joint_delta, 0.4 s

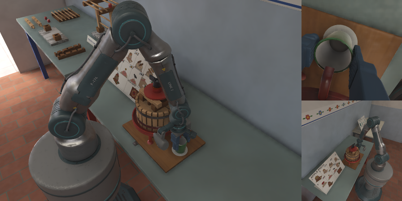R joints 24 32 128 0 19 -120, 409 -171 61, 1 0 -100, -100 -8 -1, 56. Torso joints 102. Base. Camera -19 -646 904, 40 63 -66, 84 -55 -2

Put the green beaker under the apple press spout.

R498506500506493497515 B500500500
